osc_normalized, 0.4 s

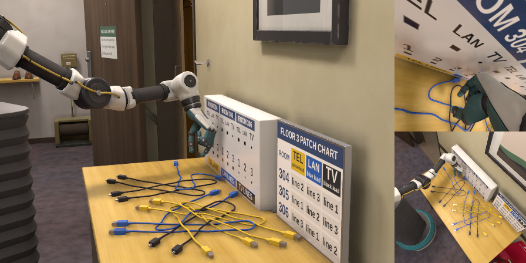R 572 -408 94, -35 11 -93, 54 -79 -30, 12, tips 15 28 124, 15 67 126, 6 43 74, -10 40 66, -21 39 59. Base. Camera -635 -1648 496, 68 70 -19, 71 -70 -2

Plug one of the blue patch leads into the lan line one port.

[0.034, 0.007, -0.028, -0.214, 0.043, 0.363, 0.75, 0.000, 0.000, 0.000, 0.000, 0.000, 0.000, 0.000, 0.000, 0.000, 0.000, 0.000, 0.000, 0.000, 0.000, 0.000, 0.000, 0.000, 0.000]
